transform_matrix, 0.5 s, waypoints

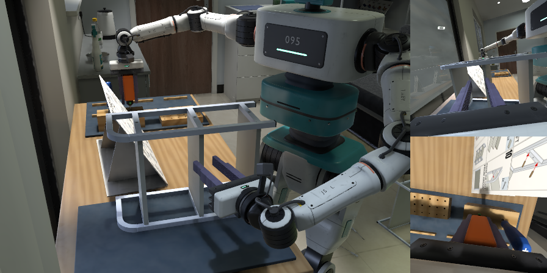R 256 -697 124, 0 1 -100, 88 -47 -1, 42. L 512 50 231, -23 -97 0, -97 23 -1, 40. Base. Camera 1042 621 675, -61 -67 -43, -74 68 0
right matrix: 0.469 0.883 0.000 0.256 0.883 -0.469 0.013 -0.697 0.011 -0.006 -1.000 0.124; gripper: 0.042
left matrix: -0.006 -0.974 -0.227 0.512 -0.001 0.227 -0.974 0.050 1.000 -0.006 -0.003 0.231; gripper: 0.040
base: 0.000 0.000 0.000

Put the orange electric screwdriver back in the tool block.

right matrix: 0.468 0.884 0.004 0.256 0.883 -0.468 0.020 -0.697 0.019 -0.005 -1.000 0.124; gripper: 0.058
left matrix: -0.006 -0.974 -0.227 0.512 -0.001 0.227 -0.974 0.050 1.000 -0.006 -0.002 0.231
